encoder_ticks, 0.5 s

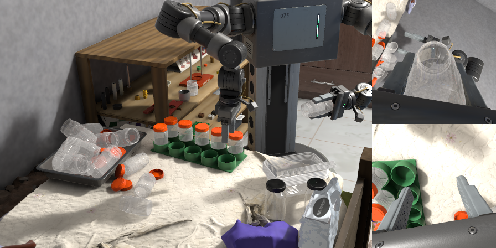R joints 114 48 -129 111 -69 10 -88, 460 -382 196, -8 -3 -100, 83 -55 -5, 62. L joints 63 28 -97 109 13 -3 164, 491 -90 268, 24 -97 0, 21 5 98, 54. Torso joints 498. Base. Camera 1811 -758 923, -89 15 -44, 19 98 -5
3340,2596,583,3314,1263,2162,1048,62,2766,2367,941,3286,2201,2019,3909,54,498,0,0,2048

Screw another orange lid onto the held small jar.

3340,2716,510,3205,1248,2141,1070,62,2767,2367,941,3287,2200,2017,3910,45,496,0,0,2048
